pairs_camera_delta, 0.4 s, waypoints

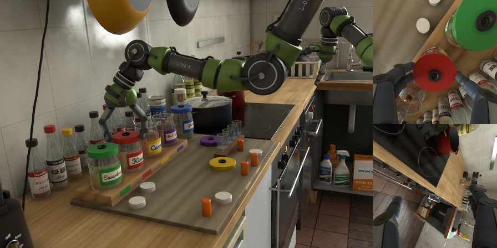R 514 -236 1506, -20 44 88, -26 -89 38, 126, tips 0 -75 146, 12 74 147, -12 74 147. L -177 31 1059, 8 96 28, -99 11 -12, 74, tips 0 46 145, 12 -46 146, -12 -45 146. Base. Camera 460, -6 -96 -28

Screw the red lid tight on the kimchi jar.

R: position x=+0 y=+0 z=+0 index index_x=+0 index_y=+0 index_z=+0 middle middle_x=+0 middle_y=+0 middle_z=+0 | L: position x=+0 y=+3 z=+1 rotation rx=+1.4 ry=+15.1 rz=+5.3 grip=-14 thumb thumb_x=+0 thumb_y=-24 thumb_z=-3 index index_x=+0 index_y=+19 index_z=-2 middle middle_x=+0 middle_y=+20 middle_z=-2 | base forward=+0 left=+0 turn_left=+0.0
